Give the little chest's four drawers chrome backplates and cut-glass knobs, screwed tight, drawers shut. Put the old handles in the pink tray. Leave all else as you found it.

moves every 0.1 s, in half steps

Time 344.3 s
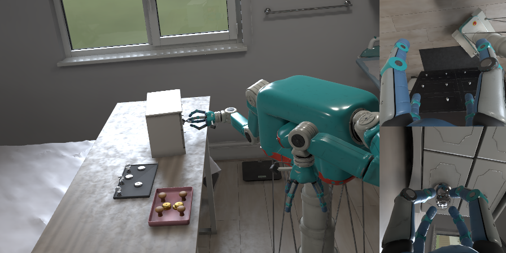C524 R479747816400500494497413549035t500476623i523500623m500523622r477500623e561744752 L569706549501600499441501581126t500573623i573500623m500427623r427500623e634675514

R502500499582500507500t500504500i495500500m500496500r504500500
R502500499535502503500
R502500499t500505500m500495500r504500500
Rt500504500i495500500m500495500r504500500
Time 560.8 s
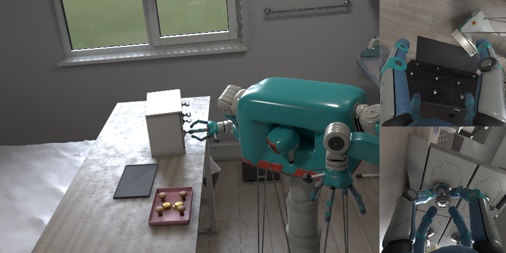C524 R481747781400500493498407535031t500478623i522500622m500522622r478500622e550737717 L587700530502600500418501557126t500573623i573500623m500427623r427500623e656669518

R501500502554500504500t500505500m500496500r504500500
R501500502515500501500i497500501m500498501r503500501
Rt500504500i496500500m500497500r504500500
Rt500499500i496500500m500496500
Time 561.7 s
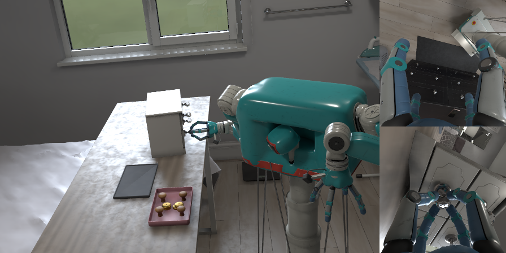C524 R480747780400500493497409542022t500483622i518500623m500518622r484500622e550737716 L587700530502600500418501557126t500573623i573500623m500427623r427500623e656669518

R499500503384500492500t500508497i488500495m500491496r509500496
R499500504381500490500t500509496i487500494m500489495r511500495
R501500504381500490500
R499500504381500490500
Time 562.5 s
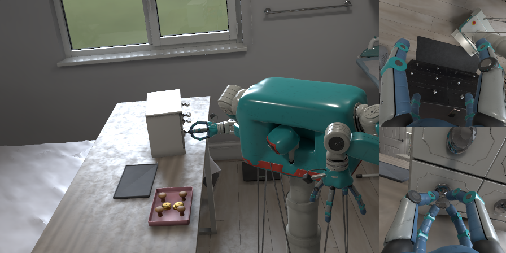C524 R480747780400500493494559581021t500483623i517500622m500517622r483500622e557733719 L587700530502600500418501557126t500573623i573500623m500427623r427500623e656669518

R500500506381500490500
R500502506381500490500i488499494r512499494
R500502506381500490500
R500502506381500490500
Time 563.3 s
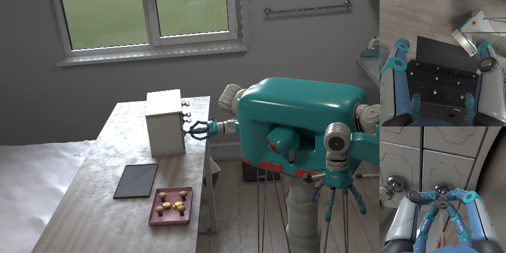C524 R480747780400500493504581442022t500482623i517500622m500518622r482500623e563727724 L587700530502600500418501557126t500573623i573500623m500427623r427500623e656669518

R502502506563500505500t500497500i503500500m500502500r498500500
R504502505604500508500t500496500i504500500m500503500r497500500
R504502505618502508500t500494500i505500500m500505500r495500500
R503500503619502510500i505500500r495500499
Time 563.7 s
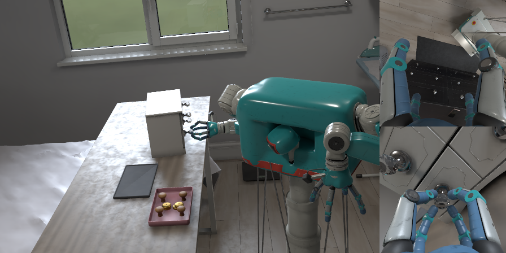C524 R480747781400500493501600491028t500479623i520500622m500520622r479500623e561730721 L587700530502600500418501557126t500573623i573500623m500427623r427500623e656669518

R503500501617500510500i504500501r496500500
R501500502619498510500
R501500504619500510500
R501500504619500510500i501500500m500501500
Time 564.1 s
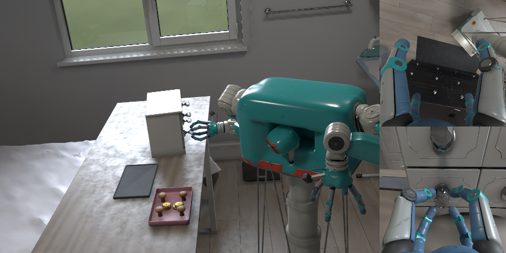C524 R481747781400500493495570571035t500475623i524500623m500524623r475500623e557733719 L587700530502600500418501557126t500573623i573500623m500427623r427500623e656669518

R501502502618500508500
R501500504619500510500m500501501
R503500503619500510500
R503500503617500510500
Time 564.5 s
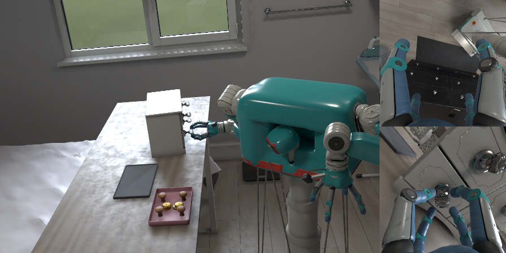C524 R481747781400500493493488599036t500475623i525500623m500525623r475500623e553735718 L587700530502600500418501557126t500573623i573500623m500427623r427500623e656669518

R501500502617500510500
R501500504619500510500i499500500m500498499r501500500
R501500502619500510500t500504499i493500498m500492498r507500498
R501500504599500508500t500504500i495500500m500494500r505500500
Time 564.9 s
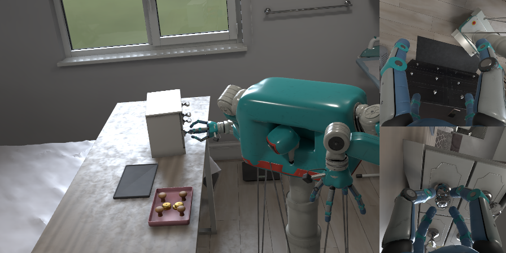C524 R481747780400500493497410544035t500476623i524500623m500524623r476500623e550737717 L587700530502600500418501557126t500573623i573500623m500427623r427500623e656669518

R501500502554500504500t500504500
Rt500503501i497500501m500497501r503500501
Rt500504500i496500500m500496500r504500500
Rt500503500i498500500m500499500r502500500
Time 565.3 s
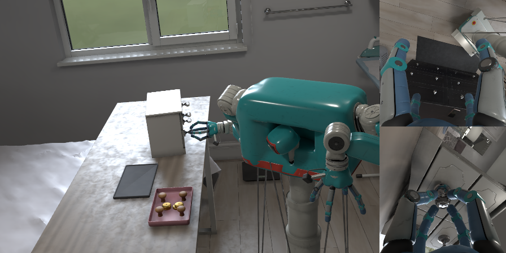C524 R480747780400500493498402522026t500480623i520500623m500519623r480500623e549737716 L587700530502600500418501557126t500573623i573500623m500427623r427500623e656669518

R501502504t500503499i495500498m500494498r505500498
Rt500506497i490500495m500488494r511500495
R501500504480500498500t500507496i487500494m500486493r513500494
R501500504436500496500t500505497i490500496m500489495r509500496
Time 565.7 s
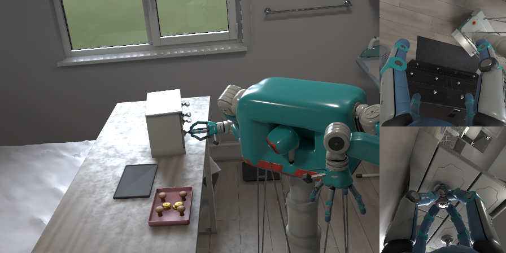C524 R480747780400500493497406533021t500483622i518500622m500517623r483500622e549737716 L587700530502600500418501557126t500573623i573500623m500427623r427500623e656669518

R499502504399500493500
R499502504383500490500
R501502504381500490500t500506497i489500494m500489494r510500495
R499502504381500490500t500507497i487500494m500487494r511500495e513502489
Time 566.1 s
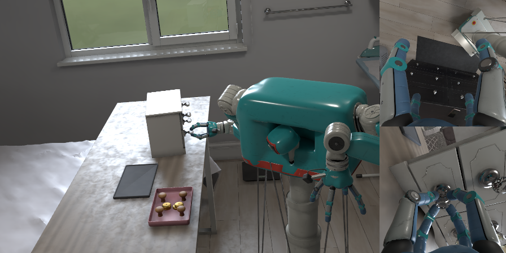C524 R480747780400500493494463593021t500482622i518500622m500517622r483500622e552736717 L587700530502600500418501557126t500573623i573500623m500427623r427500623e656669518

R499500504381500490500t500508496r512500494
R501500504381500490500i487500494
R499500504381500490500
R499500504381500490500
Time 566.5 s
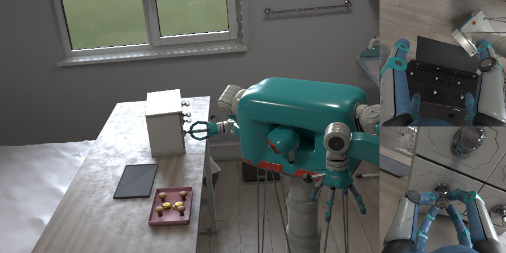C524 R480747780400500493494549587021t500482622i517500622m500516622r483500622e555734718 L587700530502600500418501557126t500573623i573500623m500427623r427500623e656669518

R500500506382500492500
R500500506382500492500
R500500506381500490500
R500500506381500490500
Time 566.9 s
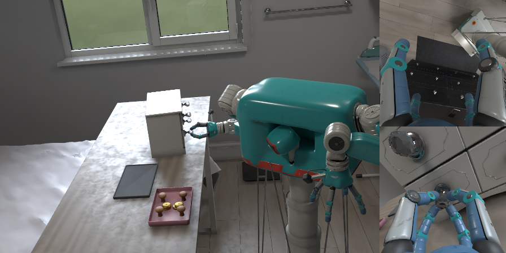C524 R480747780400500493498596527021t500482622i517500622m500516622r482500622e559731721 L587700530502600500418501557126t500573623i573500623m500427623r427500623e656669518

R500500506381500490500
R500500506381500490500
R500500506399500493500t500505498i493500497m500492496r508500496
R500500506446500496500t500501500i499500500m500498500r502500500
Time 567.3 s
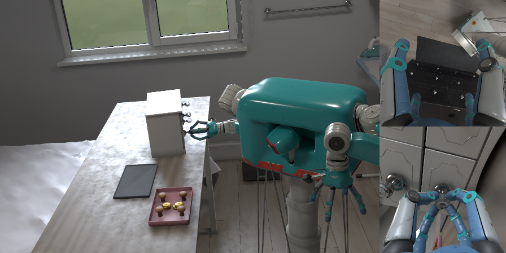C524 R480747780400500493504582443021t500482622i517500622m500517623r482500622e562728723 L587700530502600500418501557126t500573623i573500623m500427623r427500623e656669518

R500500506504500499500t500499500i501500500m500501500r499500500
R504500507563500505500t500497500i503500500m500502500r498500500
R504502507602500509500t500496500i504500500m500503499r497500499
R504502505619500510500t500496500i504500500m500503499r497500499
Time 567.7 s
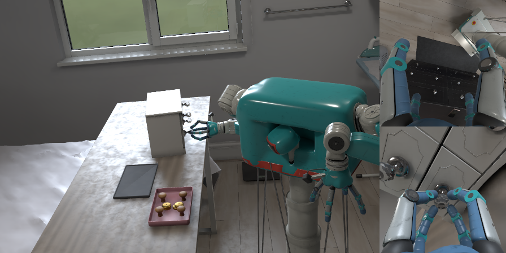C524 R480747781400500493501598479026t500480622i519500622m500519623r479500623e561729722 L587700530502600500418501557126t500573623i573500623m500427623r427500623e656669518

R503500503621500509500t500498500r497500500
R501498502619500510500t500499500i502500500m500504500
R501500502617500510500t500498501i502500501r498500501
R501500502617500510500i502500501m500503501
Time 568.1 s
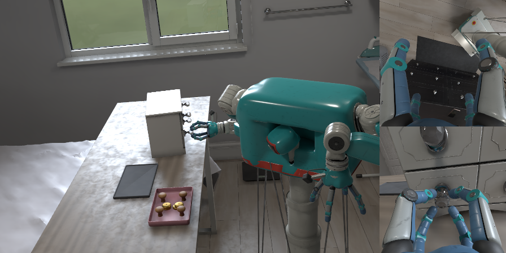C524 R480747781400500493495578563032t500477622i522500622m500523622r477500623e557733720 L587700530502600500418501557126t500573623i573500623m500427623r427500623e656669518

R503500503619500510500t500498501i502500501r498500501
R503500503619500510500i502500500
R501500504619500510500t500499500m500501500r499500500
R501502504619500510500i501500500
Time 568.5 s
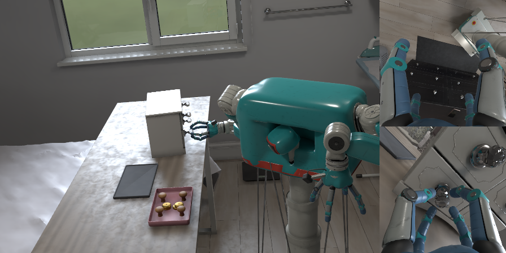C524 R481747781400500493493499600036t500476623i525500623m500525623r475500623e554735718 L587700530502600500418501557126t500573623i573500623m500427623r427500623e656669518

R501500504617500510500
R501500502617500510500
R501500502619500510500t500501500i499500500m500499500r502500500
R503500503619500510500t500505499i494500498m500493498r507500498
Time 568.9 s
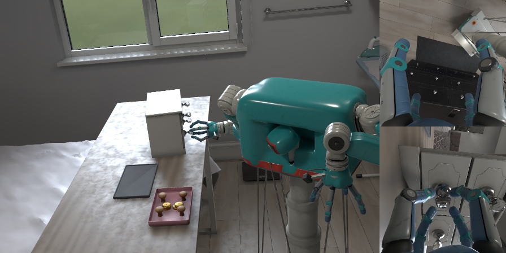C524 R480747780400500493495422563037t500475623i525500623m500525623r475500623e550737717 L587700530502600500418501557126t500573623i573500623m500427623r427500623e656669518

R501500504599502508500t500505500i495500500m500495500r505500500
R501500502552500504500r505500500
R501500502515500501500t500504501i497500501m500497501r503500501
R501500504t500504500i496500500m500496500r504500500
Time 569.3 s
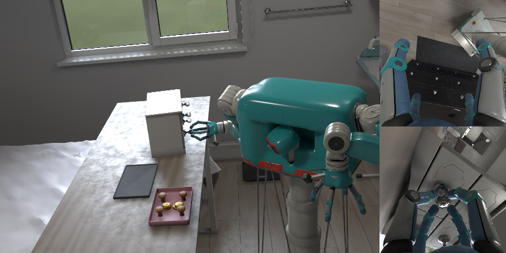C524 R480747780400500493499402522026t500481623i520500623m500520623r481500623e549738716 L587700530502600500418501557126t500573623i573500623m500427623r427500623e656669518

Rt500501499i498500499m500498499r502500499
Rt500504498i493500497m500493497r507500497
Rt500508496i488500494m500488494r512500494
R501500504480500498500t500510495i486500493m500486493r514500493
R501500504436500496500i487500494m500487494
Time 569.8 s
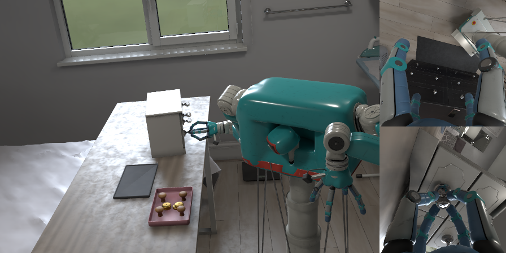C524 R480747780400500493498404527022t500483622i518500622m500518622r484500622e549738716 L587700530502600500418501557126t500573623i573500623m500427623r427500623e656669518

R501500504399500493500r512500494
R501500504384500492500t500508496
R501500504381500490500
R501500504381498490500
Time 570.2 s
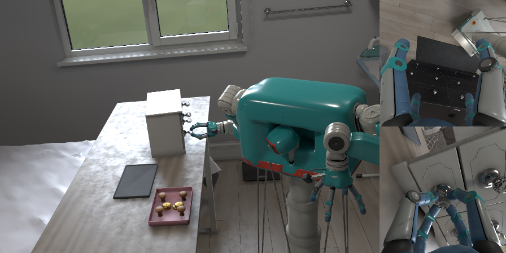C524 R480747780400500493494464593021t500483622i518500622m500517622r484500622e552736717 L587700530502600500418501557126t500573623i573500623m500427623r427500623e656669518

R499500504381500490500
R499500504381500490500
R499500504382500492500
R500500506381500490500e513496494
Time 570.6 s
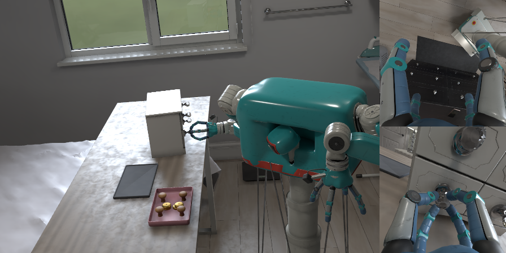C524 R480747780400500493493540592021t500482622i518500622m500517622r484500622e556734719 L587700530502600500418501557126t500573623i573500623m500427623r427500623e656669518

R500500506381500490500
R500500506381500490500
R500500506381500490500
R500500506381500490500
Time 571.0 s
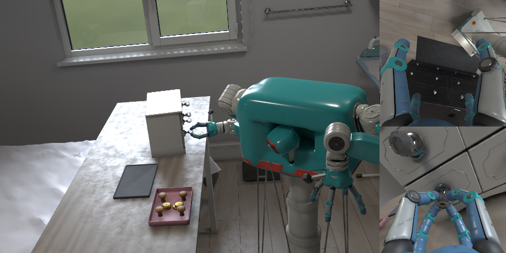C524 R480747780400500493499599516021t500482622i517500622m500517622r483500622e558732720 L587700530502600500418501557126t500573623i573500623m500427623r427500623e656668518

R500502506381500490500
R500502506381500490500
R500502506401500492500t500505498i493500497m500493497r508500497
R500502506446500495500t500501500i499500500m500499500r501500500
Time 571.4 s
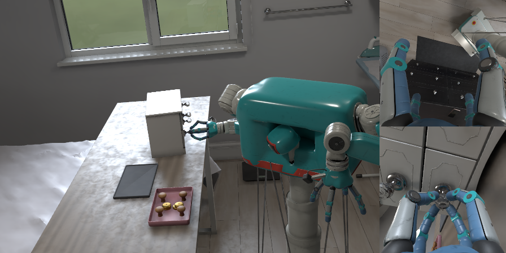C524 R480747780400500493504582443022t500482622i517500622m500518622r483500623e562728723 L587700530502600500418501557126t500573623i573500623m500427623r427500623e656668518

R500502506502502499500t500499500i501500500m500501500r499500500
R502502506563502505500t500497500i503500500m500502500r498500500
R504502505604500508500t500496500i504500500m500503500r497500500
R503502503619500510500t500496500i504500500m500503499r497500499
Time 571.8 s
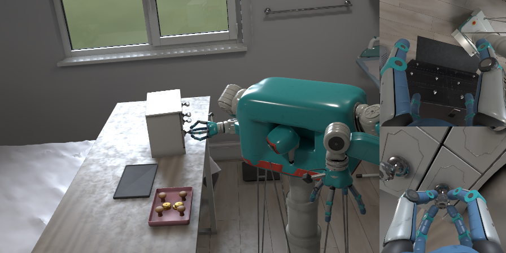C524 R480747781400500493501600491028t500479622i520500622m500520623r479500623e561730721 L587700530502600500418501557126t500573623i573500623m500427623r427500623e656668518

R503500503619500510500m500503500
R501500504618500508500i502500500r497500499
R501500504619500510500t500498500i502500500m500503500r497500500
R501500502619500510500i503500501m500502501r497500501
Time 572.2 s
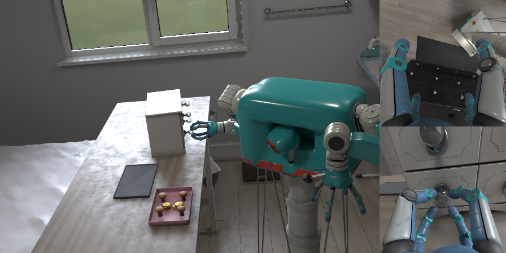C524 R480747781400500493496577563032t500477622i522500622m500523622r477500622e557733719 L587700530502600500418501557126t500573623i573500623m500427623r427500623e656668518

R503502501619500510500t500498501m500502501
R503500503619500510500
R501500504616500508500m500501500
R501500504616500508500
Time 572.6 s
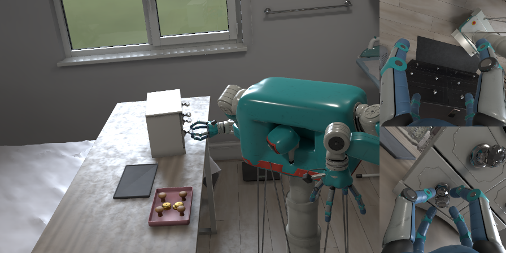C524 R480747781400500493493489599036t500475623i525500623m500525623r475500623e553735718 L587700530502600500418501557126t500573623i573500623m500427623r427500623e656668518

R501500502619500510500
R501500502619500510500
R501500502619500510500t500502500i499500500m500499500r502500500
R503500503619500510500t500505498i494500498m500493498r507500498
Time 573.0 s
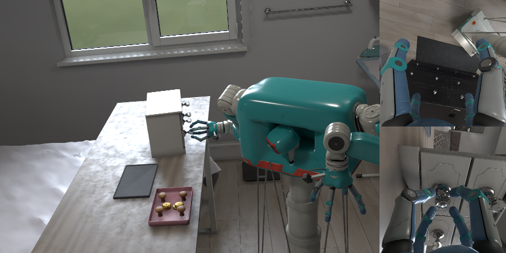C524 R480747780400500493496416553036t500476623i524500623m500525623r476500623e550737716 L587700530502600500418501557126t500573623i573500623m500427623r427500623e656668518

R503500503599500508500t500506500i496500500m500496500r505500500
R501500504552500504500t500505500i496500500m500496500r504500500
R499500504t500503501i497500501m500497501r503500501
Rt500503500i496500500m500496500r504500500
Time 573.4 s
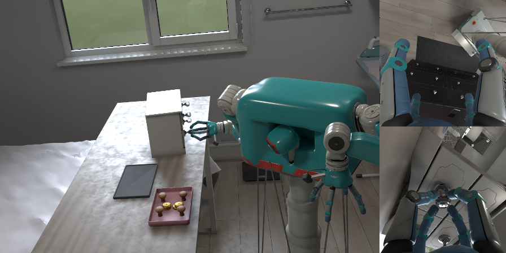C524 R480747780400500493498402522025t500481623i520500623m500520623r481500623e548738716 L587700530502600500418501557126t500573623i573500623m500427623r427500623e656668518

Rt500501500i498500500m500498500r502500500
R501500502500500500500t500504498i496500498m500496498r504500498
Rt500507497i491500496m500492496r509500496
Ri490500495r509500495
Ri491500496
R501500504496500499500t500506497
R501500504459500497500
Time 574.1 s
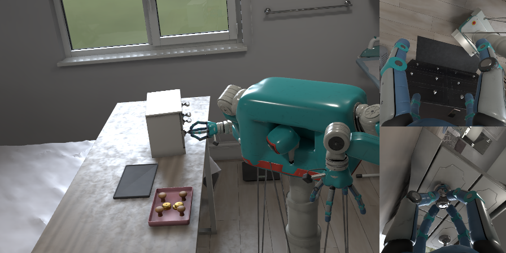C524 R480747780400500493498403523021t500483623i518500622m500518622r483500622e548738716 L587700530502600500418501557126t500573623i573500623m500427623r427500623e656668518

R501500504414500494500r508500497
R501500504390500492500
R499500504383500490500
R499500504381500490500t500508496i490500495m500491496r510500495
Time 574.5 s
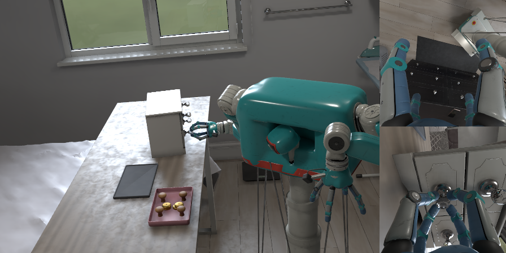C524 R480747780400500493494444583021t500483623i518500622m500517622r483500622e551736717 L587700530502600500418501557126t500573623i573500623m500427623r427500623e656668518

R499500504382500492500t500509496i488500495m500490496r512500495
R499500504381500490500i488500494m500489495r512500494
R499500504381500490500
R499500504381500490500r512500494
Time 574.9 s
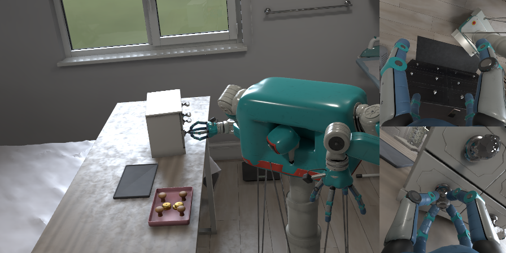C524 R480747780400500493493529596021t500483623i518500622m500517622r483500622e555734718 L587700530502600500418501557126t500573623i573500623m500427623r427500623e656668518

R500500506381500490500
R500500506381500490500
R500500506381500490500
R500502506381502490500
